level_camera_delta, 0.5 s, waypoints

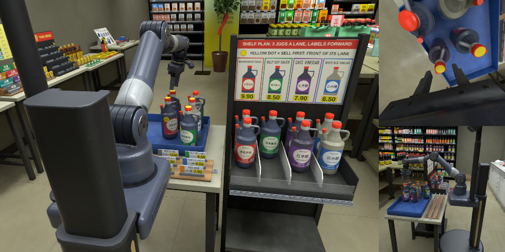R -90 384 1284, -20 98 7, -33 -1 -94, 52. Base. Camera 642, -1 44 90, 100 2 0

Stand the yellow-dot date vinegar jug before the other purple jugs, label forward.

R498500507501500500500 B500500500
